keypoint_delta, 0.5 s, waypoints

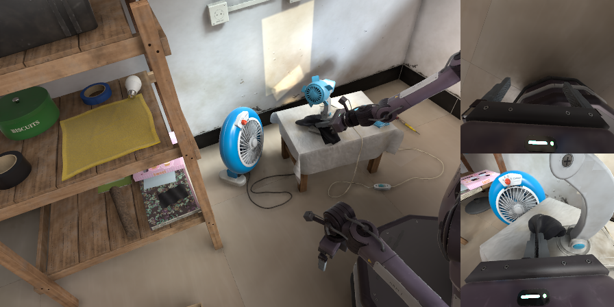R 269 937 1040, -74 50 45, 52 0 85, 4. L 201 976 467, 0 100 0, 65 0 76, 110. Base. Camera 1285, -9 71 69, 99 13 0

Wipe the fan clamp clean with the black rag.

R491496527503500505499500498 L500500500500500500500500500 B500500500
